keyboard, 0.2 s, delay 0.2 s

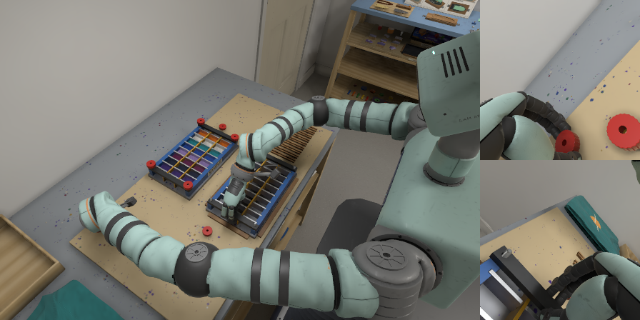R 14 722 463, -4 100 0, -54 -2 -84, 13, tips 13 25 105, 21 50 106, 6 50 106. L -356 756 429, 0 100 0, 84 0 -54, 22, tips 13 -22 104, 20 -57 105, 6 -58 105. Base. Camera 784, 4 73 68, 100 -5 0

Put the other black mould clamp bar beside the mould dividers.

R> z6 thumb 0 -2 0 index 0 2 0 middle 0 2 0 L> x15
